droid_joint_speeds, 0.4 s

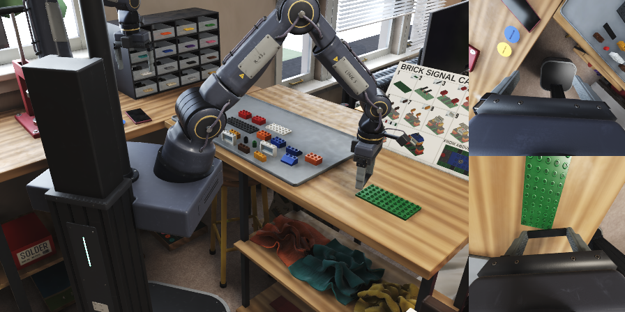R joints 50 28 -26 93 8 42 30, 218 -624 63, 0 0 -100, -96 27 0, 79. L joints -20 17 -9 98 -18 71 19, 433 185 269, 0 0 -100, 0 -100 0, 110. Torso joints 529. Base. Camera -863 -586 700, 84 27 -48, 29 -96 -3

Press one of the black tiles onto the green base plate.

[0.28, 0.35, -0.05, -0.59, 0.28, 0.27, 0.30, 0.37, 0.00, 0.00, 0.00, 0.00, 0.00, 0.00, 0.00, 0.00, 0.000, 0.000, 0.000, 0.000]
